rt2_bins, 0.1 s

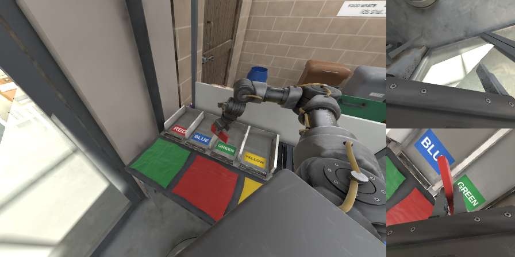R 491 -444 132, 29 1 -96, 4 -100 0, 11. L 355 436 335, 0 0 -100, 0 100 0, 110. Base. Head -32 43. Camera 121 -44 644, 62 -38 -68, -52 -85 0

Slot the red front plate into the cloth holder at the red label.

0 141 140 128 129 129 136 255 128 128 128 128 128 128 0 128 128 128 128 128
